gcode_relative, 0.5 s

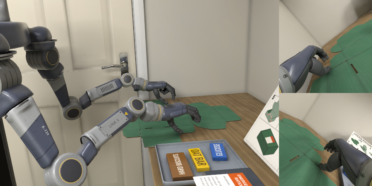R 628 30 854, 55 18 -82, 78 25 58, 55, tips 15 13 124, 21 83 125, 4 83 125, -12 83 122, -27 85 109. L 619 385 845, 54 -1 -84, -84 1 -54, 24, tips 15 -28 124, 24 -67 125, 6 -67 125, -10 -40 66, -21 -39 60. Base. Camera 423 -884 1247, 4 96 -27, 100 -6 -6

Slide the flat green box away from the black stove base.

T1 G91 G1 X1.7 Y-3.8 Z38.1 A0.0 B0.0 C0.0 S59.9
T1 M100 (thumb) -0.7 2.6 0.0
T2 G91 G1 X1.0 Y3.7 Z38.3 A0.0 B0.0 C0.0 S28.0
T2 M100 (thumb) 0.1 -1.2 -0.9
